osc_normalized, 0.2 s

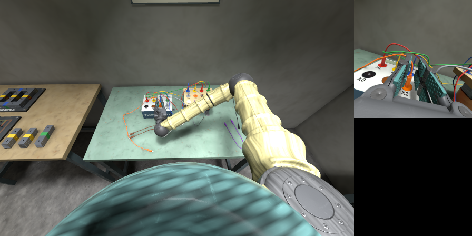R 771 -80 146, 99 -15 -1, -15 -99 -1, 18. Base. Head -16 53. Camera 122 -21 808, 58 -17 -80, -28 -96 0

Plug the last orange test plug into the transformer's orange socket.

[-0.029, 0.007, 0.001, 0.000, 0.000, 0.000, 0.68, 0.000, 0.000, 0.000, 0.000, 0.000]
